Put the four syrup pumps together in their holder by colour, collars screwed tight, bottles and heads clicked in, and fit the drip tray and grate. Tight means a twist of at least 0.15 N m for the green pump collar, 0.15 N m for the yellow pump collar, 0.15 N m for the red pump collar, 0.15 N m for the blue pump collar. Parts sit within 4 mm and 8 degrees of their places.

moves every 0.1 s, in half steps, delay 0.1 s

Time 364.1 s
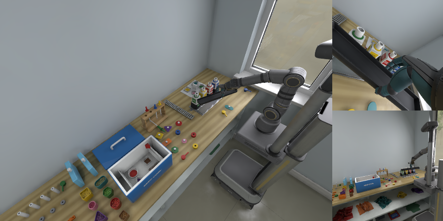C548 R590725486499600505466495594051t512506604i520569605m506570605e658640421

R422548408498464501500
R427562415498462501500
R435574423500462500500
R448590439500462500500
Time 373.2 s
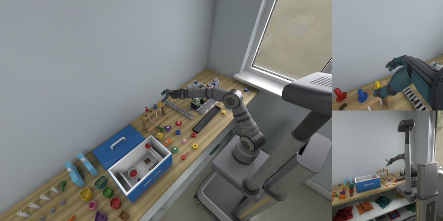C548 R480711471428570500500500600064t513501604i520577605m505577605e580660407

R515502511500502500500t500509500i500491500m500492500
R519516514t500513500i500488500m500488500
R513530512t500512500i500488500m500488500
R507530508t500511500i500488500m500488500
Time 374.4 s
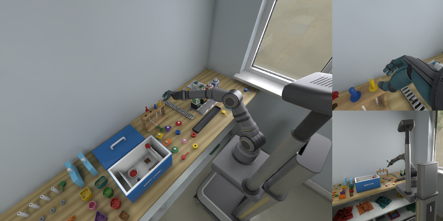C548 R482716474428570501501500600024t513521604i520558605m505558605e580660407

R472524485501500502500t501508498i499495499m500495499
R464530484t500499500i500500501m500500501
R466530490i500501501m500501501
R470528495m500503501
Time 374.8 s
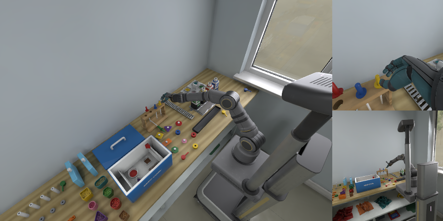C548 R477720471428569501501500600018t513525603i520556605m505556605e576661406

R474524500i500501500
R483516500
hold
hold
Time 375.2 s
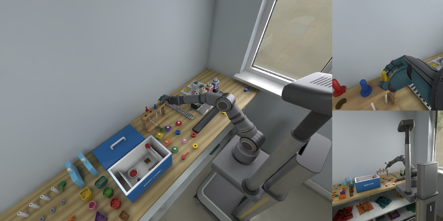C548 R473724471428569501501500600024t513521604i520557606m505558606e572666406

hold
Rt500502501i500496500m500497500
Rt500504501i500494500m500494500
Rt500505500i500494500
Rt500506500i500494500m500494500
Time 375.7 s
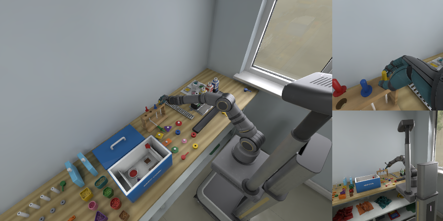C548 R473724471428569501501500600018t513523605i520554606m505554606e571666406

Rt500506500i500494500m500494500
Ri500494500m500494500
Rt500505500i500493500m500494500
Rt500503499i500498499m500498499
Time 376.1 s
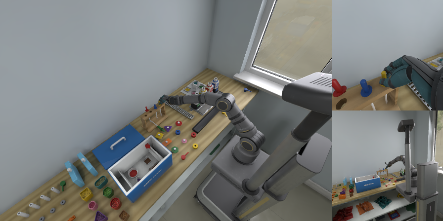C548 R473724471428569501501500600008t513528605i520548606m506549606e571666406

R500496500t500506498i499498498m500498498
R500470500t500505498
R500438500
R501402502
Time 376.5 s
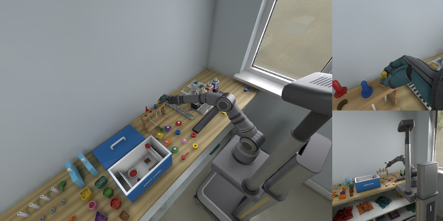C548 R473722471428569501501500600007t513528605i520547605m506549605e572665406

R503382501
R503372501
R503370501e519490505
R508372503e515494505
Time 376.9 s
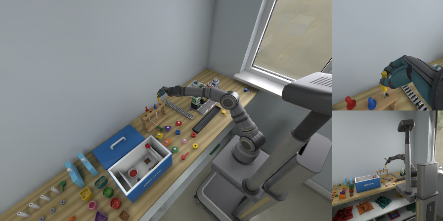C548 R473701471428569501502500600007t513528605i520547605m506549605e577662407

R521380509500502500500
R553412524499504498500
R587448539499504498500
R611478550499504498500
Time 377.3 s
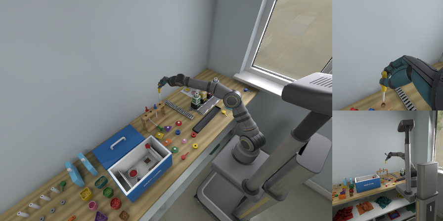C548 R479683473428570502503500600007t513528605i520547605m506549605e580660407

R620492553499504498500
R620500553499506498500
R620502553500506496500e573476494
R620504553
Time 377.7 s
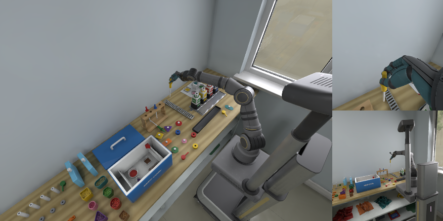C548 R499681482429570504506500600007t513528605i520547605m506549605e593653406

R620504553499504496500
R620506553499504498500
R618504552499506498500
R620506553
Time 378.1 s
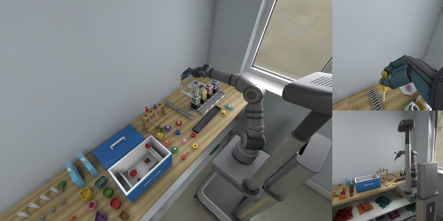C548 R521682492430572506508500600007t513528605i520547605m506549605e605651405

R619506554499504496500
R620506553499504496500e560514510
R619506554499506496500e559520513
R618506552
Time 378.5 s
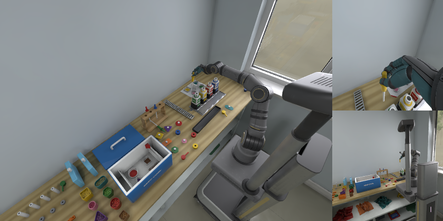C548 R542683501432573508511500599007t513528605i520547605m506549605e615652405

R613506550501504497500
R597508543501504497500
R576510534
R545508521
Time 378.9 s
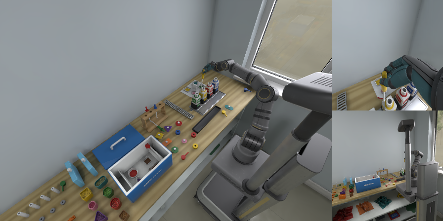C548 R561684509433574510514500599007t513528605i520547605m506549605e624655408

hold
hold
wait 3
R498498501
hold
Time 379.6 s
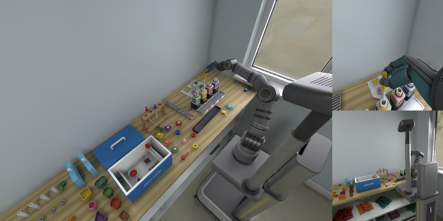C548 R565685511433574510514500599007t513528605i520547605m506549605e627657409

hold
R498500501
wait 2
R496500501499500498500
R493502503499500496500
R493506505
R496512501
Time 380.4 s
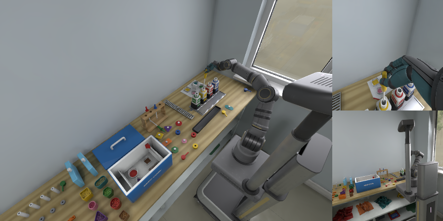C548 R565685511434575510514500599007t513528605i520547605m506549605e626657409

R500520500
R500528500
R500544500
R500562500
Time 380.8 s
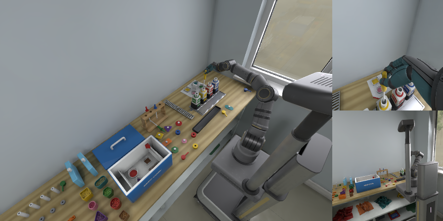C548 R564688511435575509514500599007t513528605i520547605m506549605e626657409

R500578500
R498584501
R498578501
R500564500
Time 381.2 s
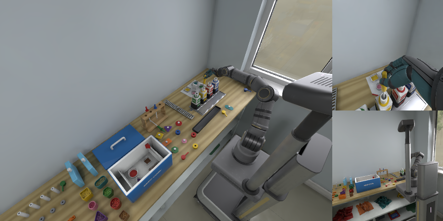C548 R564701511435575509514500599007t513528605i520547605m506549605e627659410

R500552500
R500544500
R500546500
R498550501
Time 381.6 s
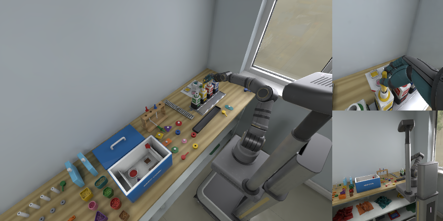C548 R564711511435575509514500599007t513528605i520547605m506549605e627661412

R498552501
R500548500
R500534500
hold
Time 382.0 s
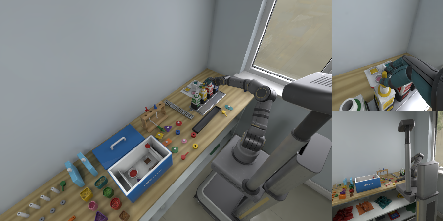C548 R564720512435575509514500599007t513528605i520547605m506549605e627663414

R500504500
hold
hold
hold
hold
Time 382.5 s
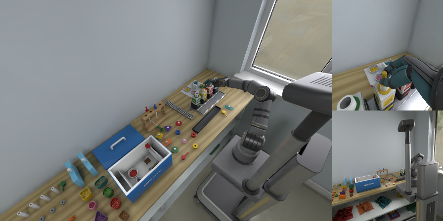C548 R564722511435575509514500599007t513528605i520547605m506549605e627663415

R498502501t500503499i500499500m500499499
Rt501500500i500499500m500499500
Rt500499500i500501500m500501500
R503494501t500498500i500502500m500502500
R511470500t499497500i500503500m500503500e516498491
R513444501i500503500m500503500
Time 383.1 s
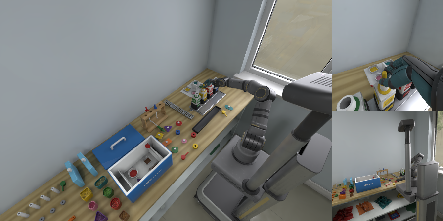C548 R564722511435575509514500599010t513527605i520548605m506550605e627663415

R480432508501498502500t500494500i500508500m500507500
R434438518501496502500
R395458527501494502500t500497500
R375480531501496502500
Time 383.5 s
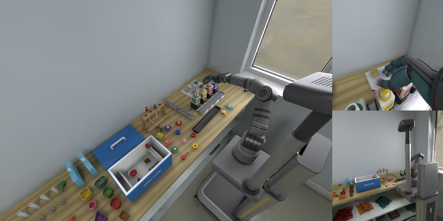C548 R562712513434575509513500599021t513522605i520555605m506556605e626662414

R369494529501496502500
R365502524
R364504516501498504500
R362506506501498504500
